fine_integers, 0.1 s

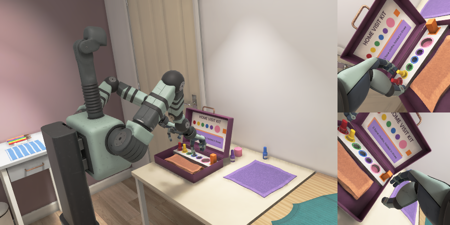R 519 -76 151, 0 0 -100, 100 1 0, 40, tips 13 13 104, 20 65 105, 5 66 105, -9 33 55. L 565 166 140, 0 -1 -100, -98 18 0, 41, tips 12 -12 104, 20 -66 105, 5 -66 105, -9 -34 55. Base. Camera -371 -1071 798, 57 77 -30, 78 -62 -11
51875,-7613,15091,-22082,-22302,61,3969,1263,1310,10390,1960,6505,10509,533,6574,10516,-872,3339,5511,56531,16606,14014,20036,-24139,137,4086,1244,-1246,10414,2016,-6608,10537,540,-6577,10509,-868,-3372,5509,0,0,0

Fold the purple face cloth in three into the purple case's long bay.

51821,-7415,15138,-22082,-22299,56,3972,1269,1286,10390,1962,6481,10507,537,6557,10517,-874,3338,5521,56479,16805,14005,20035,-24141,140,4063,1234,-1259,10415,2015,-6634,10537,542,-6646,10505,-870,-3369,5430,250,-605,-103
